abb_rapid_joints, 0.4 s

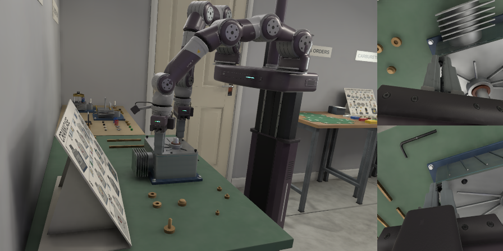R joints -23 51 31 87 1 11 -137, 401 -41 116, -1 0 -100, 35 94 0, 9. L joints -9 76 14 48 0 42 147, 578 104 115, 0 0 -100, -68 -73 0, 9. Torso joints 907. Base. Camera 1048 922 426, -57 -79 -23, -82 56 8
T_ROB_R: MoveAbsJ [-23.5,50.5,31.4,87.1,0.5,11.3,-136.6], vmax, fine, tool0;
T_ROB_R: g_MoveTo 8.6;
T_ROB_L: MoveAbsJ [-9.4,75.6,14.0,47.8,0.1,42.1,146.6], vmax, fine, tool0;
T_ROB_L: g_MoveTo 8.6;
Set_torso [906.9];
Set_base [0.0,0.0,0.0];

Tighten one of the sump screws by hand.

T_ROB_R: MoveAbsJ [-23.5,50.8,31.3,86.8,-0.4,11.4,-86.0], vmax, fine, tool0;
T_ROB_R: g_MoveTo 0.0;
T_ROB_L: MoveAbsJ [-9.3,75.8,14.1,47.5,0.2,42.4,95.2], vmax, fine, tool0;
T_ROB_L: g_MoveTo 0.3;
Set_base [0.1,0.0,0.0];
